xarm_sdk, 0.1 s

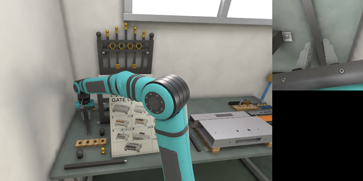R 722 246 46, 0 3 -100, 9 100 3, 25. Base. Camera -70 323 615, 78 -44 -44, -47 -88 3
arm.set_servo_cartesian([721.5, 245.7, 46.5, 178.1, 0.1, 174.7])
arm.set_gripper_position(196)
base.move(0.0, 0.0, 0.0)

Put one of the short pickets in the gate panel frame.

arm.set_servo_cartesian([662.3, 250.9, 59.6, 179.1, 0.1, 174.7])
